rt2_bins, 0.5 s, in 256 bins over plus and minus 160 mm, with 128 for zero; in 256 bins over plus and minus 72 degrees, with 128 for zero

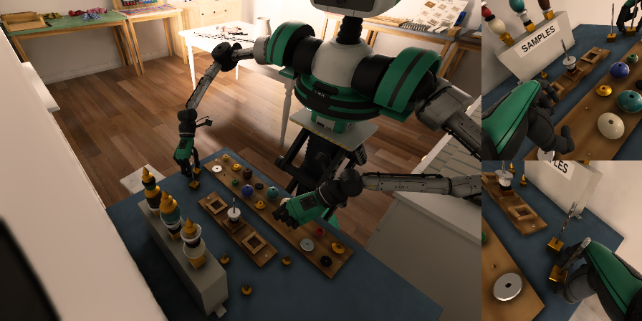R 455 -276 21, -13 26 -96, 89 45 0, 24, tips 15 27 124, 24 66 125, 5 66 125, -10 40 60, -21 40 55. L 379 138 77, -7 -27 -96, -92 38 -3, 30, tips 16 -16 107, 16 -78 107, 6 -44 74, -10 -40 66, -22 -39 59. Base. Camera 797 381 702, -50 -56 -66, -75 66 1

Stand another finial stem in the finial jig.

0 128 129 158 128 128 126 230 128 128 128 128 128 128 128 128 128 128 128 127 127 129 125 128 128 128 128 128 128 175 128 128 128 128 128 128 128 128 128 128 128 128 128 128 128 128 128 128
